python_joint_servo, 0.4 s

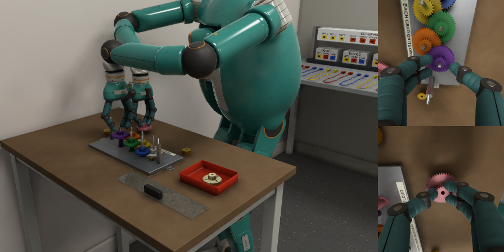R joints 87 32 -88 102 77 -75 -115, 381 -11 43, -1 0 -100, -91 -41 1, 10, tips 0 -13 145, 12 13 147, -12 14 146. L joints 75 39 -62 87 -107 91 85, 494 101 87, -1 0 -100, 91 41 -1, 27, tips 0 22 145, 12 -21 147, -12 -22 146. Torso joints 472. Base. Camera 741 1223 506, -38 -86 -35, -92 40 0
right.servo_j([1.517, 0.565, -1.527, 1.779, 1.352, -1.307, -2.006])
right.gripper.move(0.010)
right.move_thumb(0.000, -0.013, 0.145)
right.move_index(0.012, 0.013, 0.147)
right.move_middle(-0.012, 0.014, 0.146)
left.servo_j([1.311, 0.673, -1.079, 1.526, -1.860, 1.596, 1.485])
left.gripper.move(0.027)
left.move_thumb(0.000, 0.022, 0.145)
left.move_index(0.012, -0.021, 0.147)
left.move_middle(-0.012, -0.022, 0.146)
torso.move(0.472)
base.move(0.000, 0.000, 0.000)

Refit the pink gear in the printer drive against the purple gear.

right.servo_j([1.611, 0.502, -1.446, 1.612, 1.477, -1.383, -2.119])
right.gripper.move(0.000)
right.move_thumb(0.000, -0.005, 0.142)
right.move_index(0.012, 0.005, 0.144)
right.move_middle(-0.012, 0.008, 0.144)
left.servo_j([1.317, 0.740, -1.051, 1.577, -1.823, 1.624, 1.471])
